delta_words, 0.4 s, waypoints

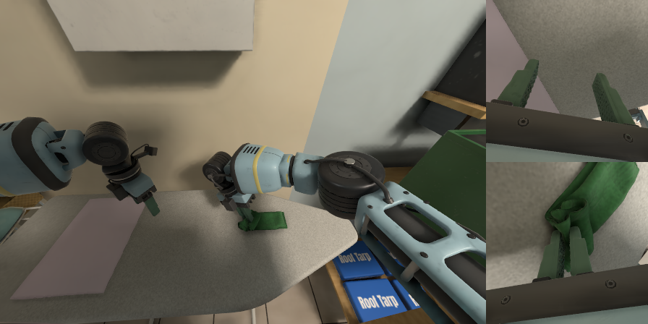R 16 493 295, 41 88 -23, 77 -47 -43, 9. L -274 390 274, 0 100 0, 85 0 -52, 66. Base. Head 2 40. Camera 1393, 0 65 76, 100 0 0

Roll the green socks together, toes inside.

R right 18 up 20 near 3 tipaway 11 ccw 7 tipleft 24 close 5 L right 1 up 1 tipaway 0 B500500500
